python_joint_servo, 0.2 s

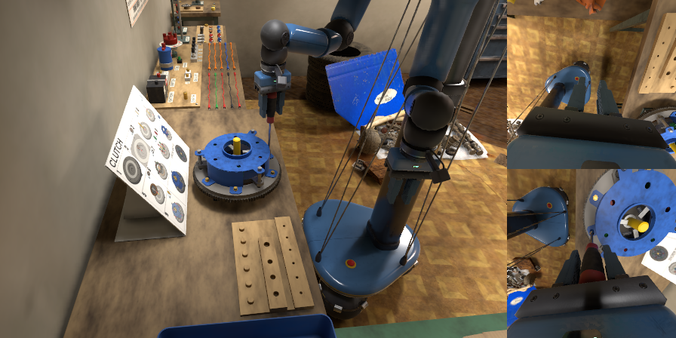R joints -40 28 81 0 -109 113, 475 114 239, 0 0 -100, 96 29 0, 43. L joints 61 -9 122 0 -112 -159, 223 472 202, 1 2 -100, 99 -14 1, 24. Torso joints 836. Base. Camera 625 1011 742, -9 -78 -63, -99 10 1
right.servo_j([-0.695, 0.484, 1.412, 0.001, -1.897, 1.976])
right.gripper.move(0.043)
left.servo_j([1.065, -0.153, 2.122, 0.002, -1.949, -2.779])
left.gripper.move(0.024)
torso.move(0.836)
base.move(0.000, 0.000, 0.000)

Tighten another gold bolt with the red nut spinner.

right.servo_j([-0.695, 0.486, 1.410, 0.000, -1.898, 1.470])
